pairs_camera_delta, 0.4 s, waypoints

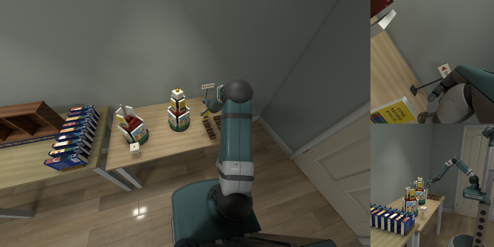R 186 -133 998, 25 31 92, -26 -89 37, 13, tips 15 27 124, 15 66 125, 6 44 75. Base. Head -9 50. Camera 874, 0 -64 -77

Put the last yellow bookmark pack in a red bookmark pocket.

position x=-7 y=+26 z=+42 rotation rx=-0.6 ry=-0.2 rz=-0.1 grip=+1 thumb thumb_x=-1 thumb_y=+0 thumb_z=-1 index index_x=+0 index_y=+0 index_z=+0 middle middle_x=-1 middle_y=+0 middle_z=-1 | base forward=+0 left=+0 turn_left=+0.0 | head pan=+0.1 tilt=+0.0
